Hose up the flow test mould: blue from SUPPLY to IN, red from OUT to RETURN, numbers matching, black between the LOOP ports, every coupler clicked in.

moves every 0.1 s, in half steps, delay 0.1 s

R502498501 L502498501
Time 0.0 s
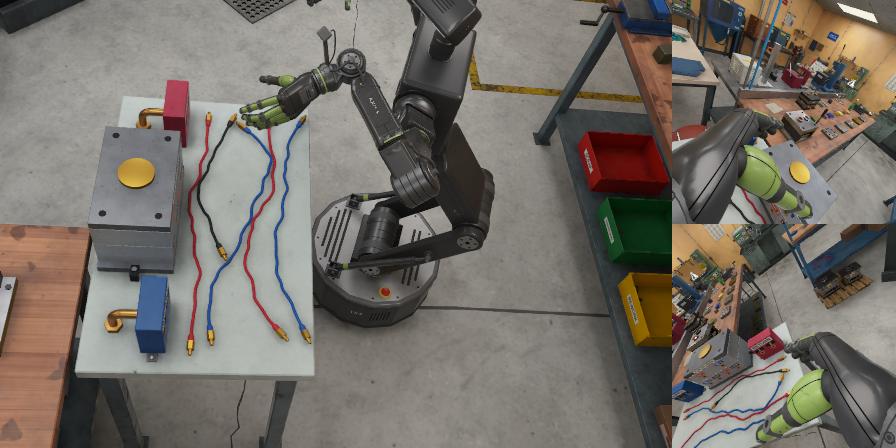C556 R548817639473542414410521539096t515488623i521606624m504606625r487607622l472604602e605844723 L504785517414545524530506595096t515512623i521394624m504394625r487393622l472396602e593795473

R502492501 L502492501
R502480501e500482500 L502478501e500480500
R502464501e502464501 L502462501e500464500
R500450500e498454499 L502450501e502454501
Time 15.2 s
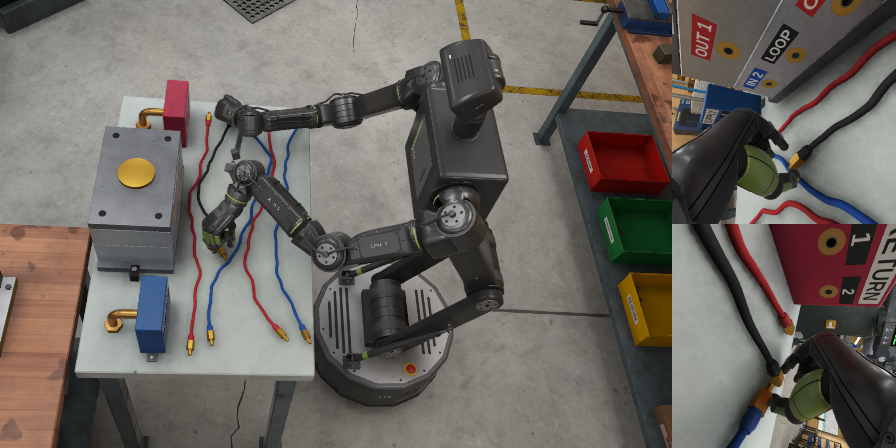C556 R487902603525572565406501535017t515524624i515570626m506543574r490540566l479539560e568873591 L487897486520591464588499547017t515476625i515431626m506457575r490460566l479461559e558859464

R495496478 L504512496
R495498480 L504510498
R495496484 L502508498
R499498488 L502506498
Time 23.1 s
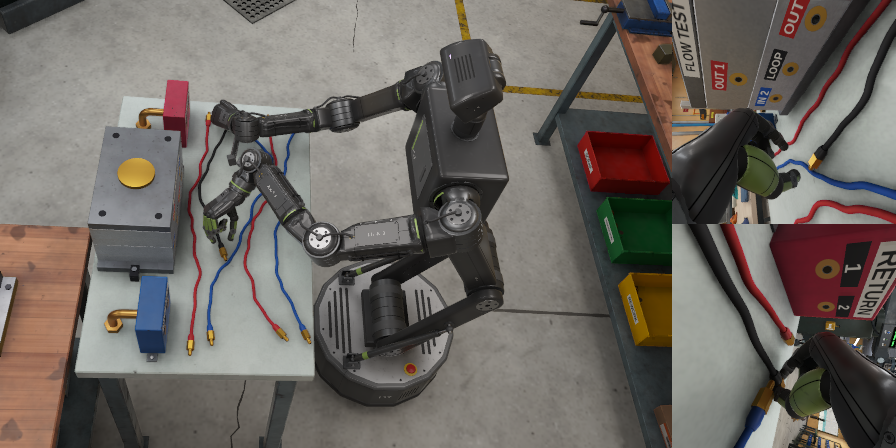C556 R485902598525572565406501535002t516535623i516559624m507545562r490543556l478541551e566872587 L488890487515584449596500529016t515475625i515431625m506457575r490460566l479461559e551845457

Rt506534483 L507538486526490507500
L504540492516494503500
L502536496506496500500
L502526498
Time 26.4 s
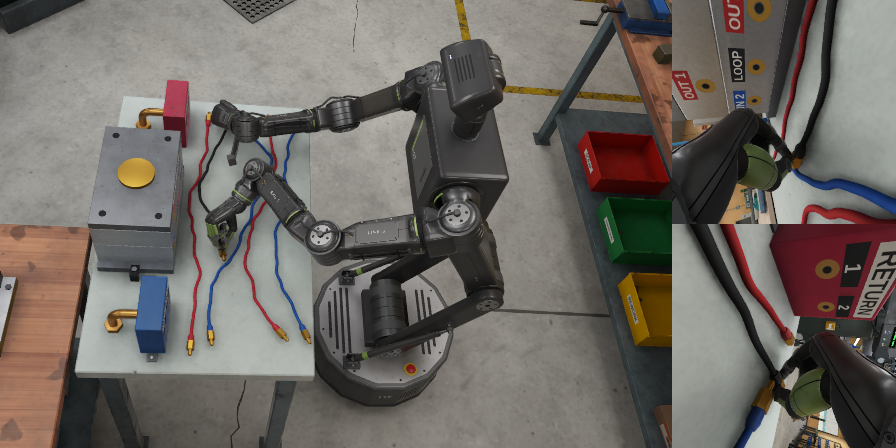C556 R485902598525572565406501535002t516535623i516559624m507545562r490543556l478541551e566872587 L488898486513571431598499518000t516456620i517447622m506455562r490457556l478458551e552848463

Lt500506504i499494503m500502508r500502507l501502506
Lt500513504i498488503m500502512r500503510l501502508
Lt500520503i498485502
hold
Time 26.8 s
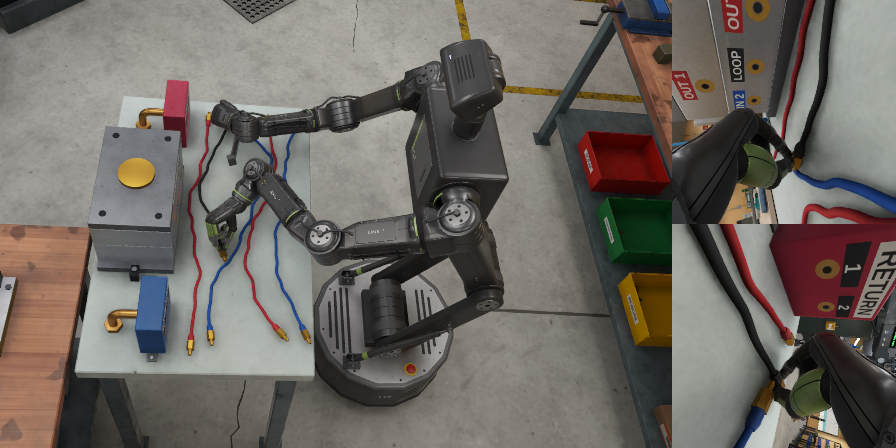C556 R485902598525572565406501535002t516535623i516559624m507545562r490543556l478541551e566872587 L488898486513571431598499518000t515463624i516439625m506457572r490460564l479461558e552848463

hold
Li500498500
hold
hold
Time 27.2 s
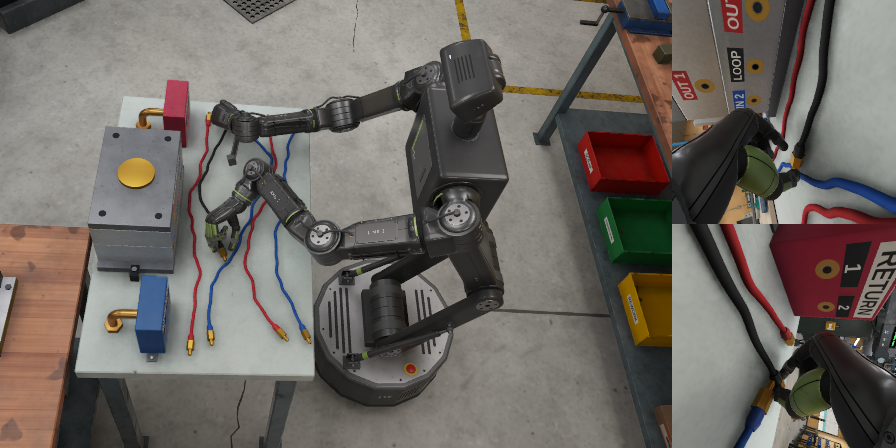C556 R485902598525572565406501535002t516535623i516559624m507545562r490543556l478541551e566872587 L488898486513571431598499518017t515476624i515431625m506457574r490460566l479460559e552848463

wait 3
Rt504533484i507467482 L502496498
L502480498
L502462500
L500448504
L500446508
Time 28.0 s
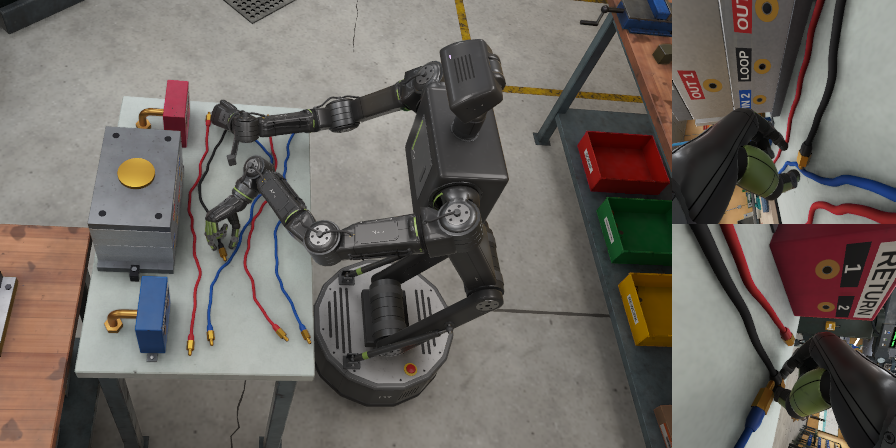C556 R485902598525572565406501535002t515535623i516559624m507545562r490543556l478541551e566872587 L488893486513571431598499517017t515476624i515431625m506457574r490460566l479460559e550845462

L500454510
L500466510
L502480506
hold
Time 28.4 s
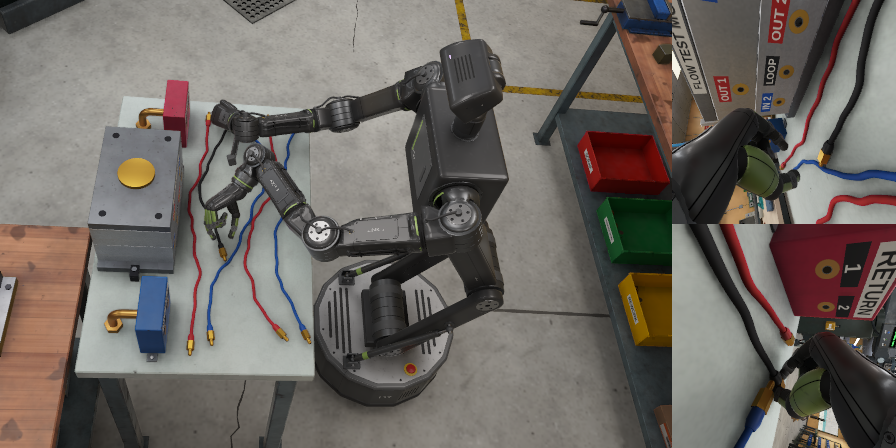C556 R485902598525572565406501535002t515535623i516559624m507545562r490543556l478541551e566872587 L487884488513571431598499517017t515476624i515431625m506457574r490460566l479460559e549842463

L502498498
hold
L502500498502500500500
L502506494508496502500
L502514490516492505500
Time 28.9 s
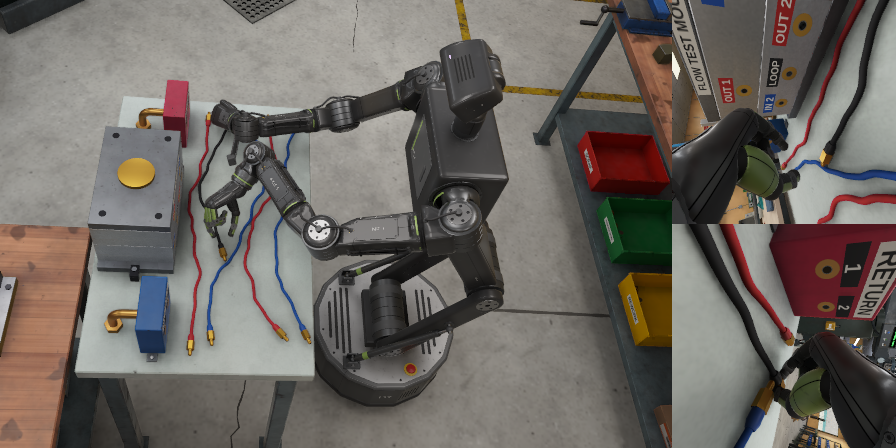C556 R485902598525572565406501535002t515535623i516559624m507545562r490543556l478541551e566872587 L487884488513573433598499518017t515476624i515431625m506457574r490460566l479460559e549842462

L503522486526488507500
L503528484530486507500
L503532482532484507500
L503534484530484507500e511518466
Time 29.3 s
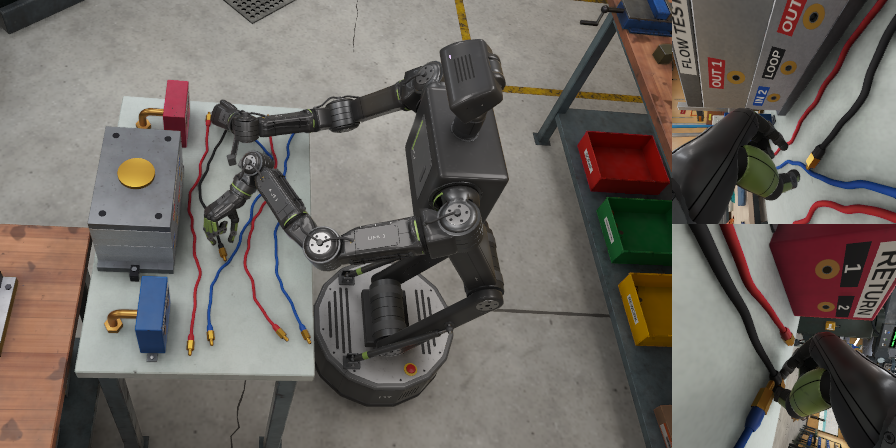C556 R485902598525572565406501535002t515535623i516559624m507545562r490543556l478541551e566872587 L488891486515586451596500528017t515476624i515431625m506457574r490460566l479460559e551847456

L503538488522490507500
L504540494512496503500
L504532498
L502522500
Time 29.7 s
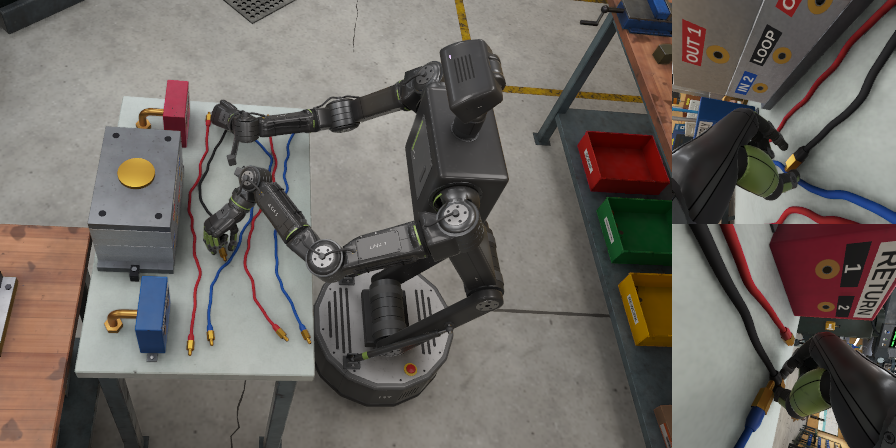C556 R485902598525572565406501535002t515535623i516559624m507545562r490543556l478541551e566872587 L488900485515591461594499533017t515476624i515431625m506457574r490460566l479460559e553851452

L502512500
hold
L504504498500500500500
hold
Lt500497500i500502500
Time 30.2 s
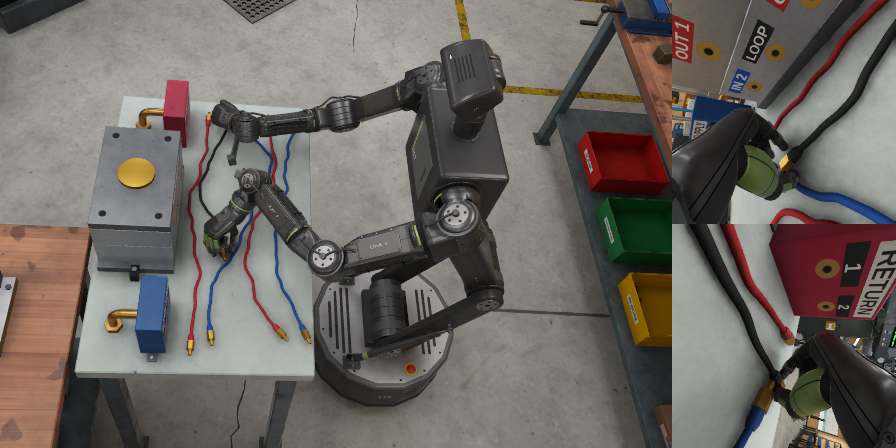C556 R485902598525572565406501535002t515535623i516559624m507545562r490543556l478541551e566872587 L488901485514591461594499533016t515475624i515431625m506457574r490460566l479460559e554851453

L502502498t501491498i501509498m500500499r500500499
Lt502480495i503519495m500500497r500500497l500500498
Lt503474491i504525491m500500497
Lt503477491i504523491m500500497r500500497l501500497
Lt504470486i506529485m500500497r500500497
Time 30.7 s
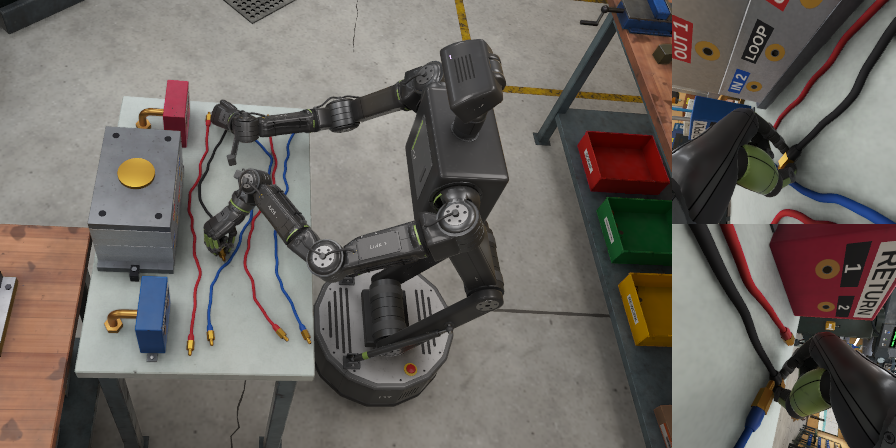C556 R485902598525572565406501535002t515535623i516559624m507545562r490543556l478541551e566872587 L487901485515591461594499533003t515466622i516439624m506457571r490460563l479460557e554851453

Lm500500497l501499498
L504500498500502500500t504468485i506532484m500500497r500500497l500500498
L504502500500504500500m500500497l500500498
L504504500492508498500t505470486i506530485m500500497r500499497l500500498
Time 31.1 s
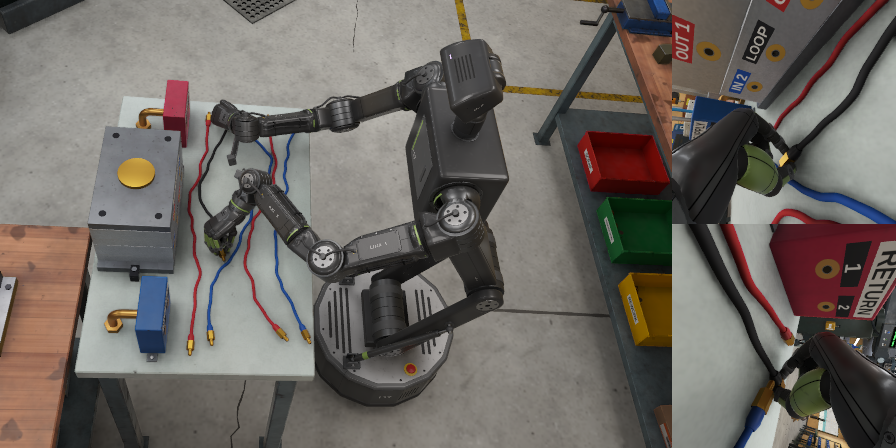C556 R485902598525572565406501535002t515535623i516559624m507545562r490543556l478541551e566872587 L487901485514591460595500532002t515465623i516440624m507457567r490460560l479460554e554851452

L504504502484510495500t504475489i504525488m500500497l500499498
L504506502480510493500t504476490i505524489m500499498
L504506502480510493500
L504506502480510493500r499498499
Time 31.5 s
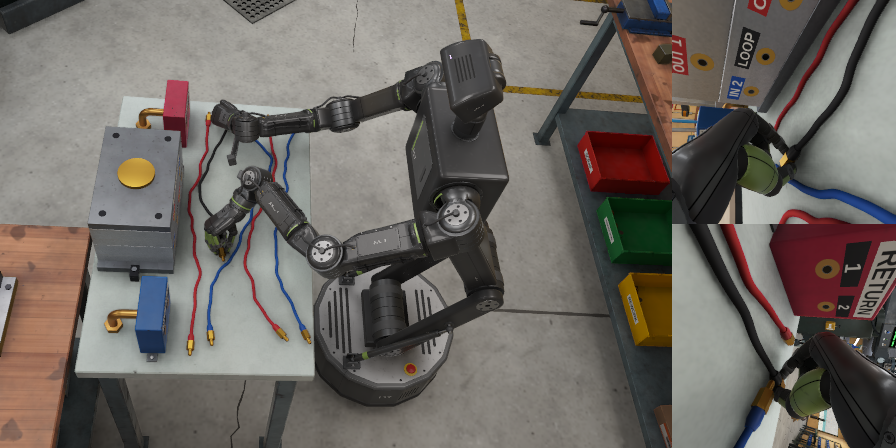C556 R485902598525572565406501535002t515535623i516559624m507545562r490543556l478541551e566872587 L487901485514584448597500525003t515466623i516440624m507456564r490459558l479459552e553851457

L504506502480510493500
L504506502478510495500
L504506500480510495500
L504506500484508495500t504474489i505525489
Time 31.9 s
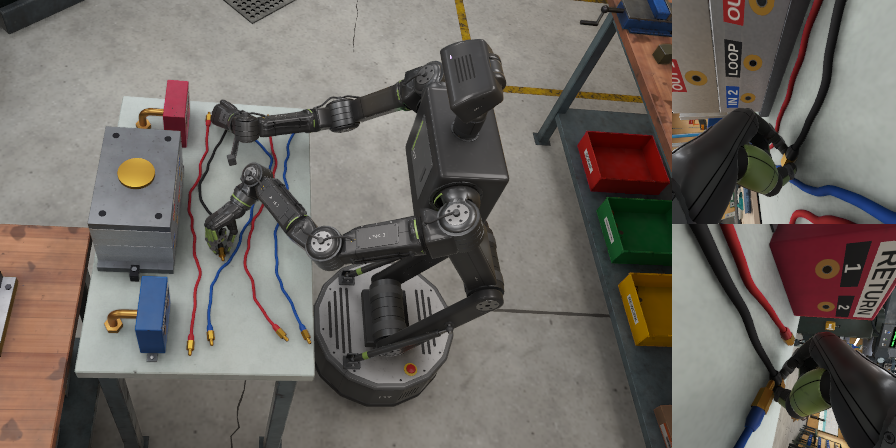C556 R485902598525572565406501535002t515535623i516559624m507545562r490543556l478541551e566872587 L487901486513575436598499519003t515466623i516439624m507456564r490458557l478459552e553850462

L504506500486506497500i505526488
L504500498t504473488i505527487
L504494498t504472487i505528486
L504486498t504470486i505531485
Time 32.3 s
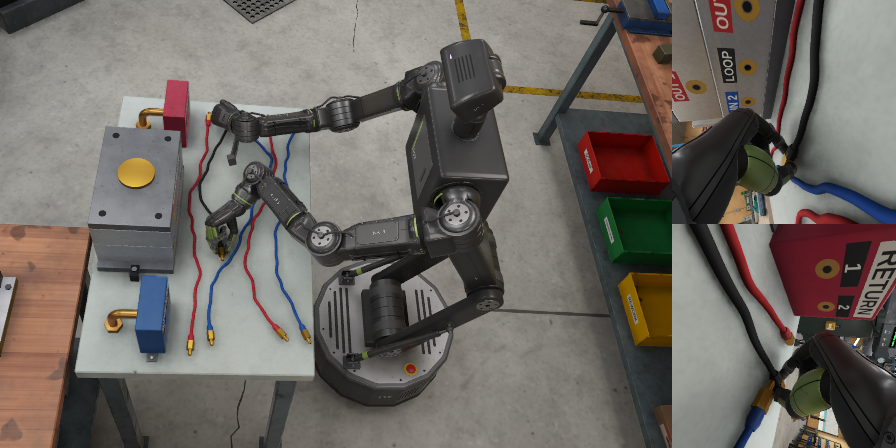C556 R485902598525572565406501535002t515535623i516559624m507545562r490543556l478541551e566872587 L488900486512571431599500516002t515465623i517439624m507456564r490458557l478459552e552850463

L504478498
L502480498
Lt505476489m500499499l500499499
Lt506476488i504522487
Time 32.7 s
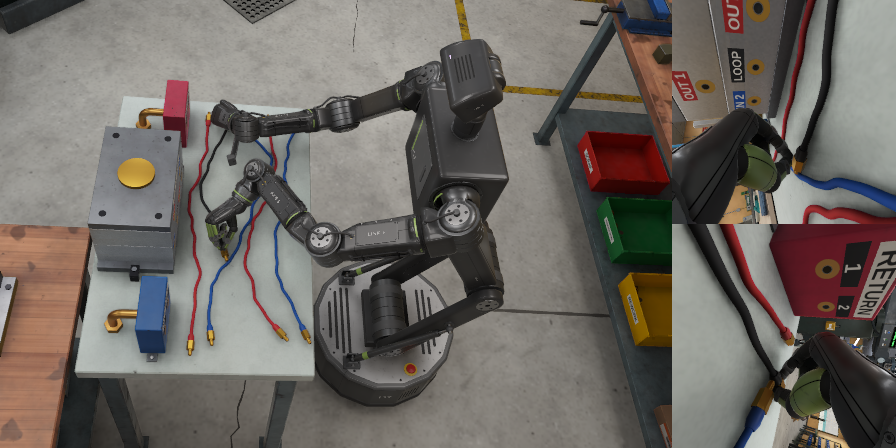C556 R485902598525572565406501535002t515535623i516559624m507545562r490543556l478541551e566872587 L488897486512571431599499516000t513456620i518450621m507455564r490457557l478459552e552849462

Lt502506504i497492504m500501508r500502507l501502506
Lt503504504i498493504m500501511r501502509l501503508
Lt503502504i499496503
Lt501498501i500502501r500500503
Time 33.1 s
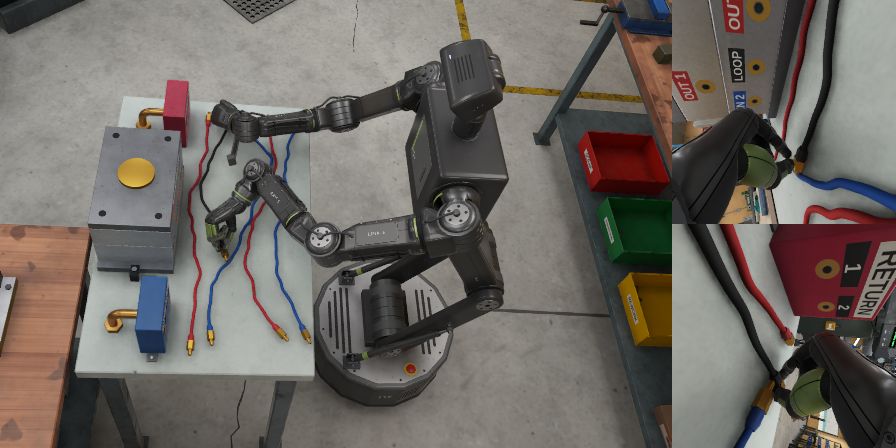C556 R485902598525572565406501535002t515535623i516559624m507545562r490543556l478541551e566872587 L488897486512571431599499516000t514460624i516443625m507456573r490460565l479461559e552849462

Lt501497500i501505500
Lt501499500
L502498500500496500500t501517500i499488500
L500494504500490500500t501522499i498484500
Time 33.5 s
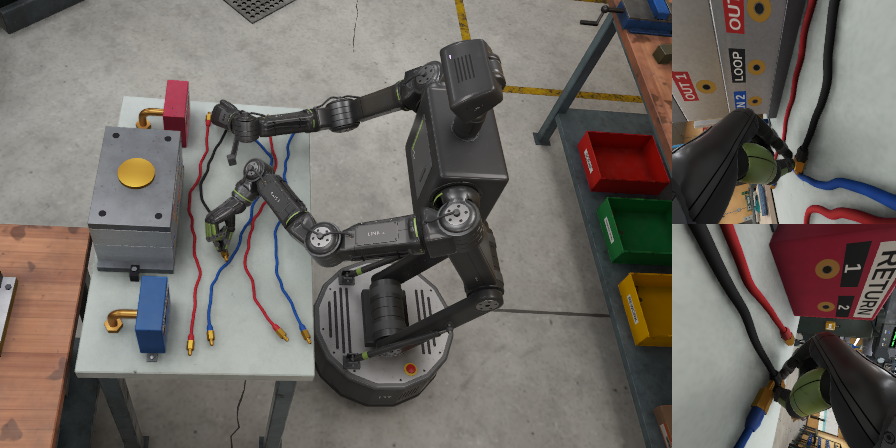C556 R485902598525572565406501535002t515535623i516559624m507545562r490543556l478541551e566872587 L488897486513571431599499517000t514461625i516444626m507456574r490459566l479461559e552848463

L499494512500484500500t502523498i499487499
L499494518500480500500t500507499e497480558
L499498518500482500500t500498501i500498500e499478562
L497502514500486502500e504484556
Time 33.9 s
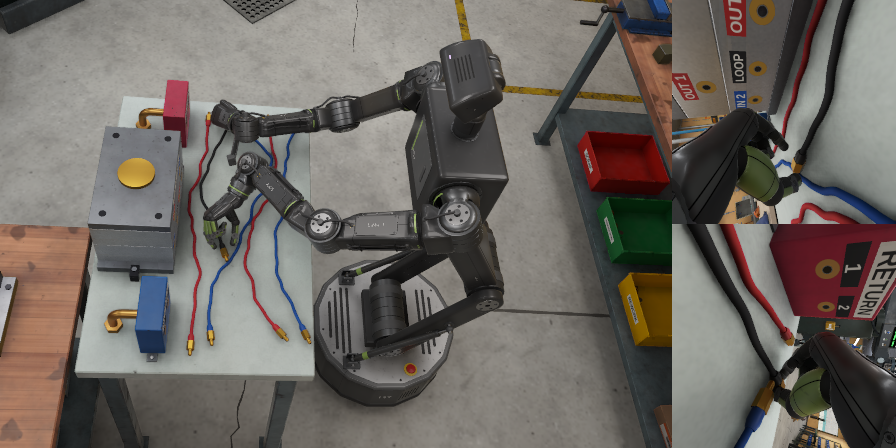C556 R485902598525572565406501535002t515535623i516559624m507545562r490543556l478541551e566872587 L487897489522571433595499530020t515479624i515431625m507456574r490459566l479461559e552845474

L502510508500490500500e508496544
L502514502500496500500e509504528
L504514498
Rt505532485i507469483 L504512496
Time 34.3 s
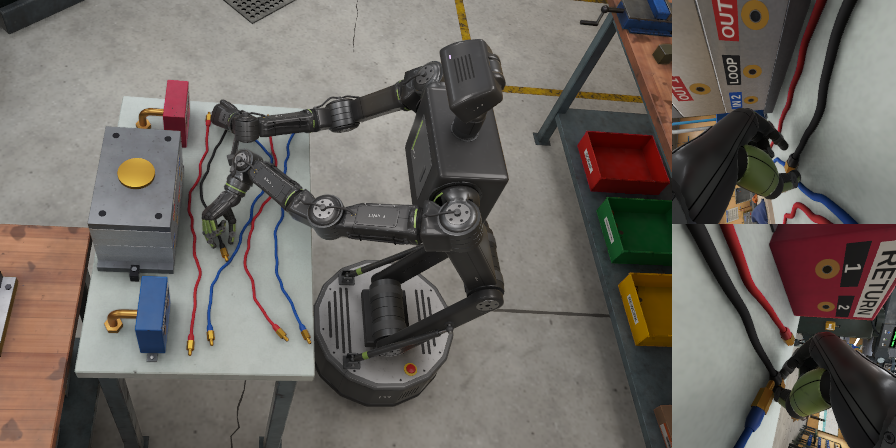C556 R485902598525572565406501535002t515535623i516559624m507545562r490543556l478541551e566872587 L487900491525571434594499534018t515476625i515430626m507456574r490459566l479461559e553845480

Rt502516495i503484494 L504508492
Rt500499500i500501500 L507502488
Rt500498500i500502500 L509498484
Rt500497500i500504500 L509498480
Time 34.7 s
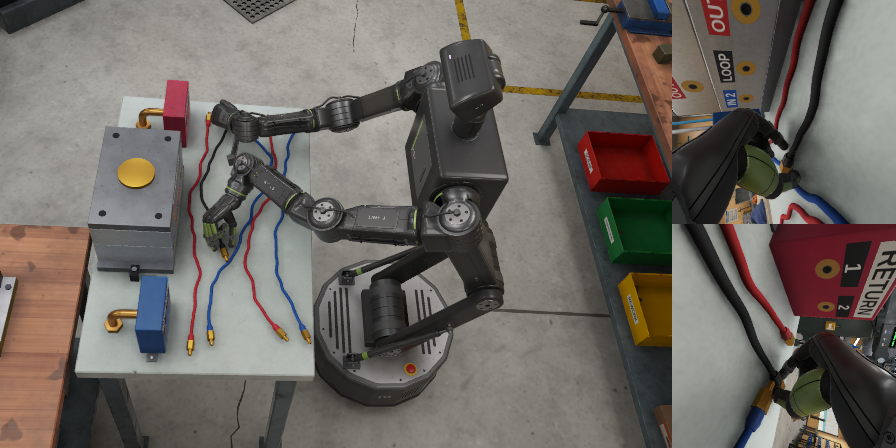C556 R485902598525572565406501535006t515532624i516561624m507545562r490543556l478541551e566872587 L488901489524571434594499534018t515476625i515430626m507456574r490459566l479461559e553847477

Rt500491500i499508500m500499503r500499502l500499501 L509498480
Rt500490500i499510501m500499504r500499504l500499503 L507498482
Rt500494500i499505501m500500506r500497505l501497504 L507500488
Rm500500506r500499506l501499505 L506502490
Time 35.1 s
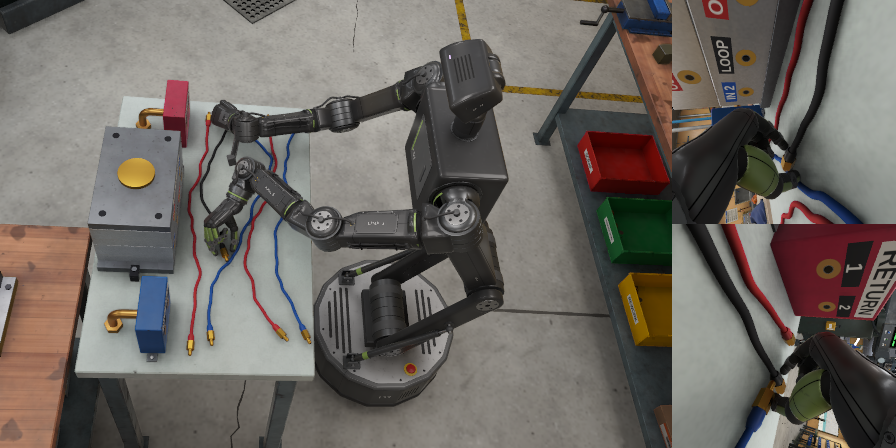C556 R485902598525572565406501535019t515523624i515571625m507544567r490541560l478540554e566872587 L489901486524571434594499534018t515476625i515430626m507456574r490459566l479461559e552848472

R502498498t500501500i500498500m500500506 Lt500499499
Rm500500502r500501503l500500503
Ri500499500m499500502r500500502
Rt500500501m499500502r500500502l500500502
Lt500501501
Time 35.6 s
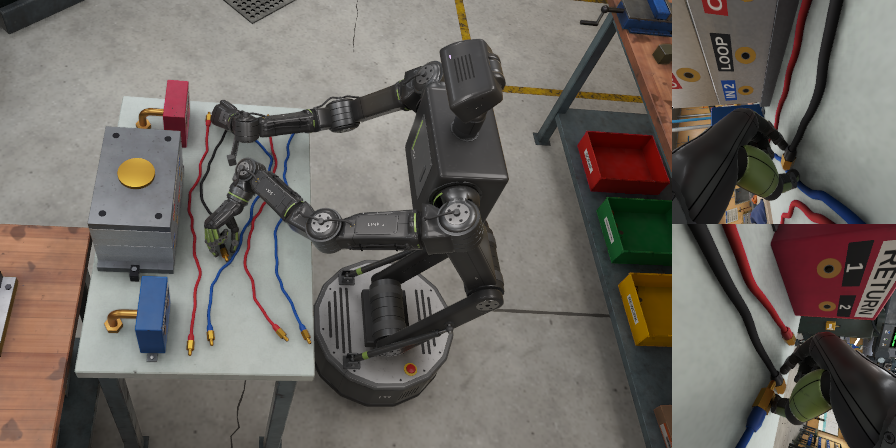C556 R485902598525572565406501535018t515524624i515570625m506544573r490541565l479539559e566872587 L489901486524571434594499534017t515475624i515431626m507456574r490459566l479461559e552848471

R500496496m500500502 L504500496
R500498492t500502500i500499500 L504498496i500502500
R500498492t501505499i501496499 Lt501494499i501507499
Rt501512497i501489497m500500498r500500498l500500498 Lt502483496i502517496m500501497r500500498l500499498
Rt502518495i502483495m500500497r500500497l501500497 Lt503475492i504524492r500500497l501500497
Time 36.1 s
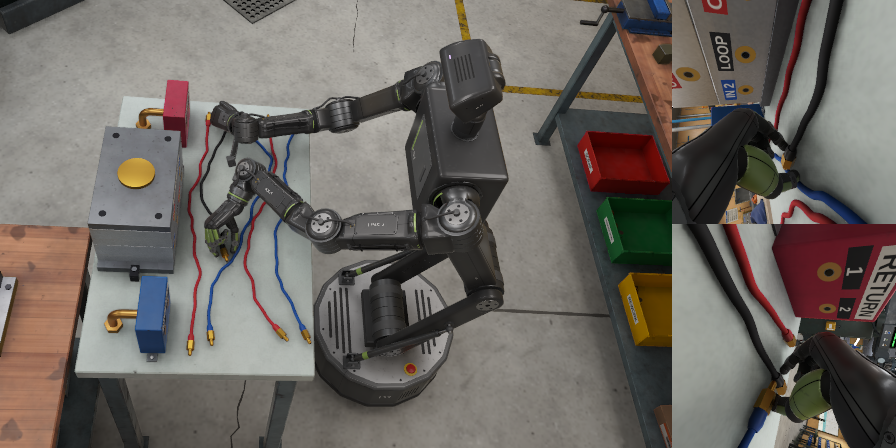C556 R484902597525572565406501535013t515527624i516567625m506544574r490541566l479539559e566872586 L489901485524571434594499534012t515473624i516435625m507456574r490459566l479461559e552848471

R502498498t502517495i502484495m500500497 Lt501483495i502516495m500500497r500500497l501500497
Rt501509498i501490498m500500497r500500497l501501497 Lt500493498i500507498m500500497r500500497l501499497
Rt501502500i501497500m500500497r500500497 Lt500502501i499499501m500500497r500500497l501500498
Rt501506498i501494498m500500497l500500498 Li500499500m500500497r500500497l500500498
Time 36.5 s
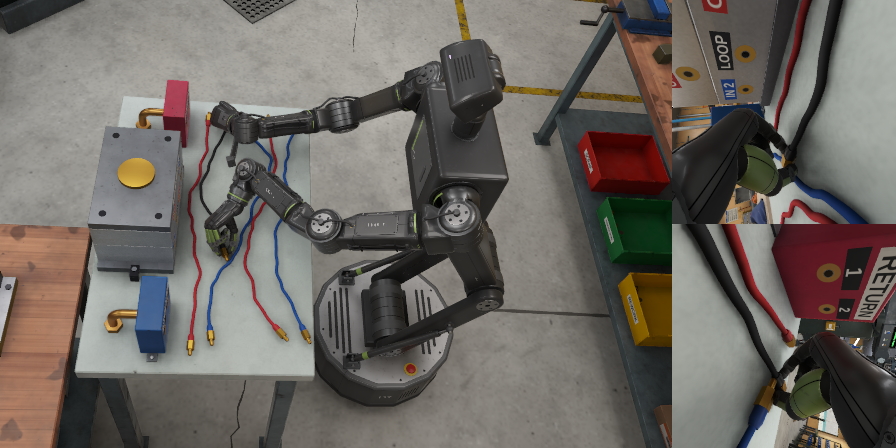C556 R484902597525572565406501535004t515533623i516561624m506544570r490541562l479540556e566872586 L489901485525571434594499534005t515468623i516439624m507456570r490459562l479460555e552848471

Rt502518493i503483493m500500497r500500497l500500498 Lt501495499i501505499r500499498l499499499
Rt504530486i505472486m500500497 Lt501487496i502512496m500499498l500499499
Rt505531485i506471485m500500497r500501497l500501498 Lt501485495i502514495m500500497r500499498l500499499
Rt505531485i506469484 Lt501484495i502516495l500499498
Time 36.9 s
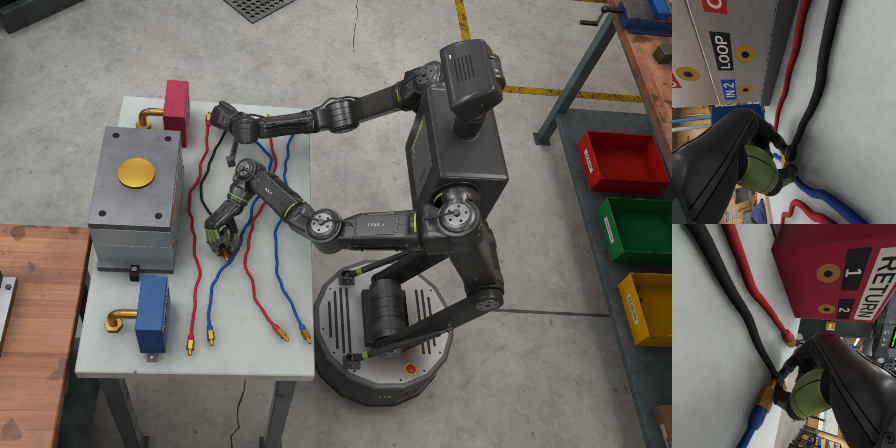C556 R484902597525572565406501535002t515535622i516560623m506544566r491541559l479540553e566872586 L489901485525571434594499534005t515468623i516439625m507456567r490459559l479460554e552848471

Rt505531485m500501498 Lm500500497r500499498
Ri506469484r499501499l500501499 Ll500499498
Rt505532485r499501499 Lt502484495m500499498r499499498
hold
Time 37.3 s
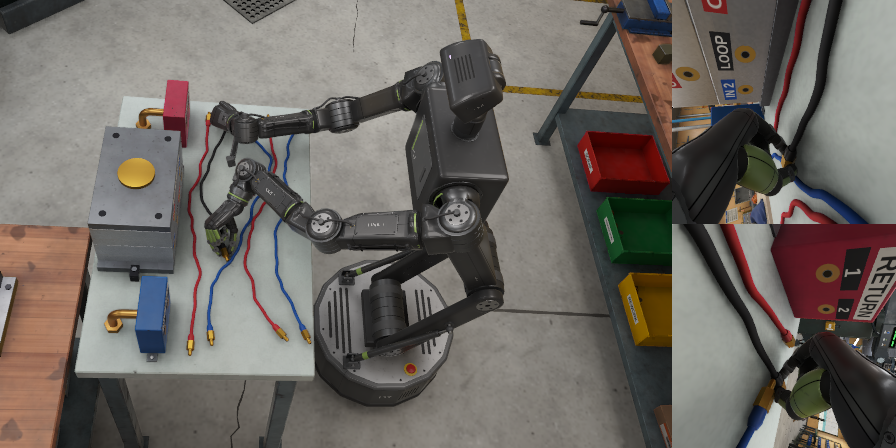C556 R484902597525572565406500535002t515535622i516559624m506545564r490542557l478541552e566872586 L489901485525571434594499534005t515468624i516440625m507456563r490458557l478458551e552848471

hold
R502476498500498500500 L502474498
R502454494500494500500 L500454500500504500500
R501450482500484500500t505530485i506470484m500501499r500501499 L496450502500516500500
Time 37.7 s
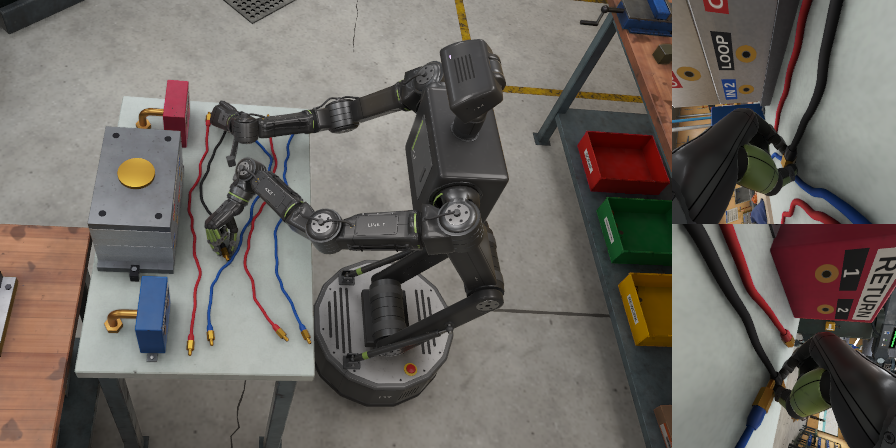C556 R484899597524572566406500534000t514543620i517552621m506545563r490542557l478542551e565871587 L489898485524571434594499534005t516468624i516440625m507455563r489457556l478458551e551846469

R497460470500472500500i505476487 L496460506500528500500t501483494i503516493
R498468466500464500500i505475486 L498472506500534500500t501479492i504520491
R499478472500470500500t502497504i499506504m500498512r500497510l501497508 L498482506502528500500t502474489i505524489
R501490486500486500500i499505504 L500490502502514500500t503470487i505527487
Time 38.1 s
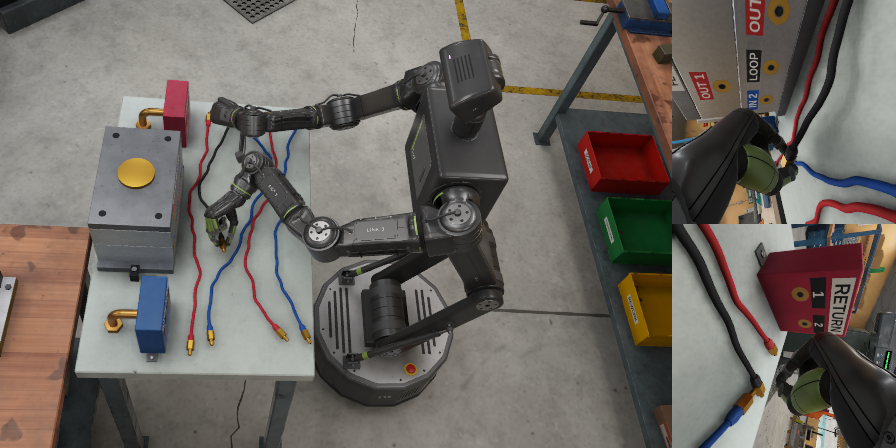C556 R483891591510572569401501513000t513543621i517551622m506545563r490543556l478541551e568872591 L487891487510571430599499514005t516468624i517441624m507455563r489457556l478458551e550844460

Rt502499503i499502503 L500496500t503467485i506529485
Rt501502501i500496501 Lt502471488i505526488
R502496496t500490500i499505500 L502498494t501479492i504519493m500499499r500499499l500499499
R505494488t500483500i499514499 L505498476500502500500t500485495i502513496
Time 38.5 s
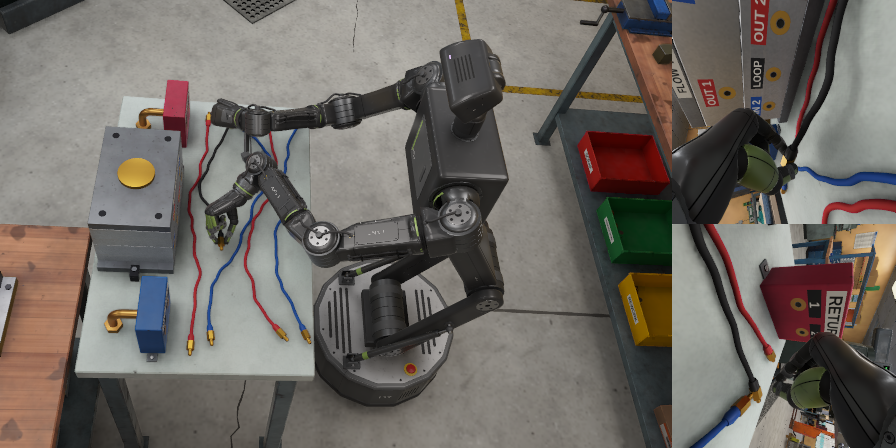C556 R483891590507572569401501510000t515541625i516555626m506543574r490540566l479539559e568872591 L487890487508571430599499510004t516467624i516441624m507455562r489457556l478458551e550844459

R507490482 L506498458500504500500i501514495
R507488476500502502500 L507500442500506500500l501501500
R505490474500504502500 L507502438500508500500
R505492478 L505502440500506500500
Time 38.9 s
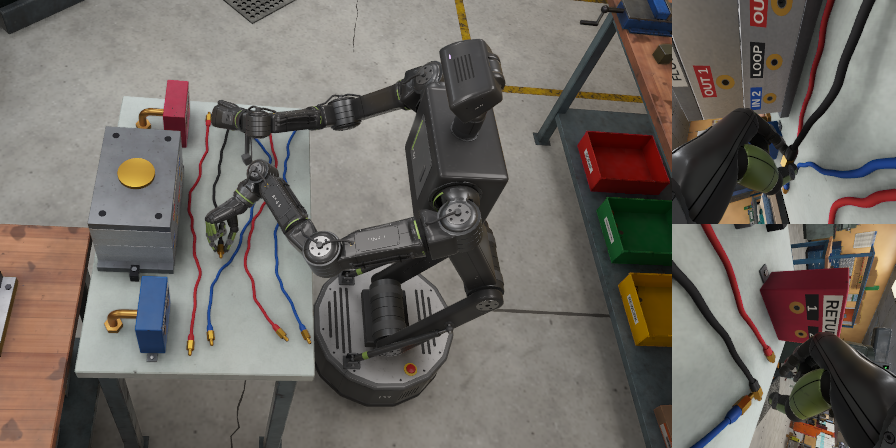C556 R483889586508572569401500511016t515525625i515568625m506543575r490540566l479539559e567873588 L488891478505571430600499506005t515467624i516440625m507454562r490457555l478458550e552845447

R505492482500502500500i500501500 L504500448500506500500
R505492486 L504498460
R504494490 L505498474500502500500m500501501l500500501
L503498488
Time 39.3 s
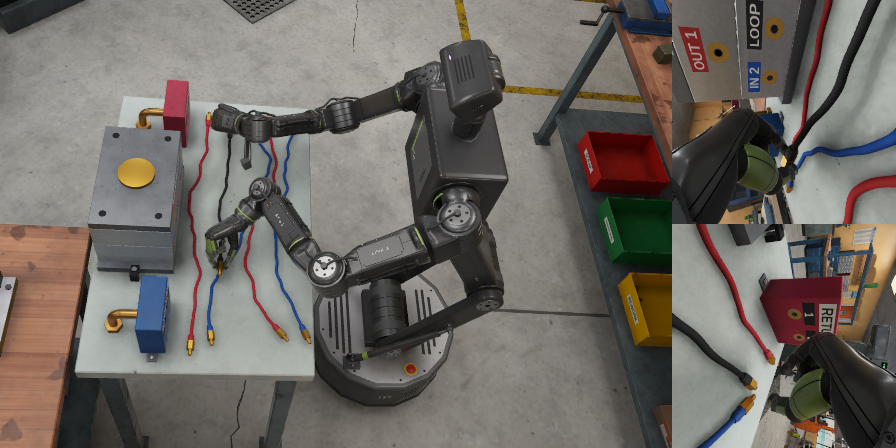C556 R484888583509572569401500513017t515524625i515569625m506543575r490540566l479539559e566872586 L488891468503571430600499503005t515467624i516440625m507454562r490457555l478458550e554845438

hold
hold
hold
hold
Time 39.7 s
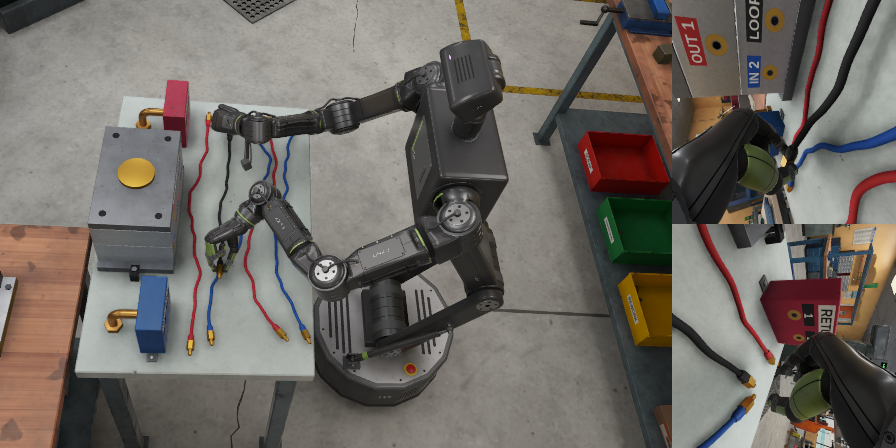C556 R484888582509572569401500513017t515524625i515569625m506543575r490540566l479539559e566872586 L488891467503571430600499502005t515467624i516440625m507455562r490457555l478458551e554845438

hold
R502500500
hold
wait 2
R506510502498492500500
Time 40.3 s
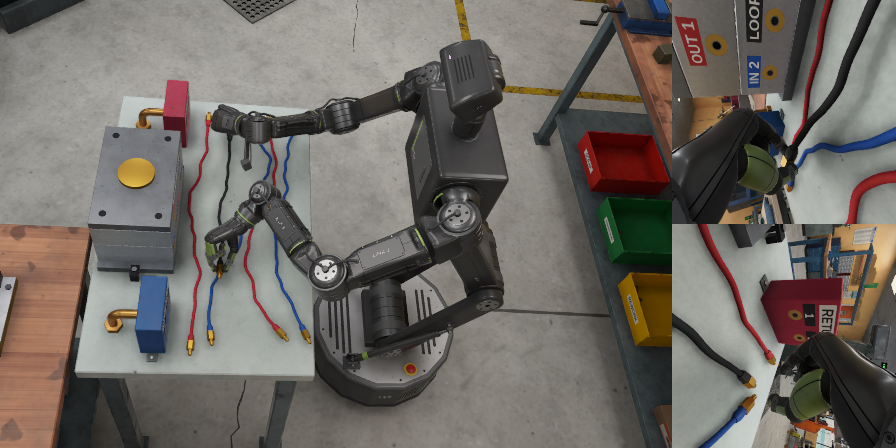C556 R484888582509572569401500513017t515524625i515569625m506543575r490540566l479539559e566872586 L488891467503571430600499503005t515467624i516440625m507455562r490457555l478458551e554845438

R508524506498484500500
R510536508500480500500
R510542506500480500500
R508540504500486500500
